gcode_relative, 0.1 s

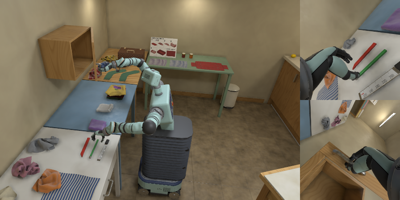R 613 -104 456, 98 -7 -17, 7 100 0, 0, tips 12 40 102, 18 43 104, 4 37 102. L 495 396 122, 21 -1 -98, -98 5 -21, 42, tips 13 -12 105, 18 -67 105, 4 -67 105. Base. Camera 52 1521 1227, 6 -84 -54, -99 -10 5

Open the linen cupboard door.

T1 G91 G1 X-10.3 Y-5.4 Z0.0 A0.0 B0.1 C0.7 S0.2
T2 G91 G1 X0.0 Y0.0 Z0.0 A0.0 B0.0 C0.0 S42.2
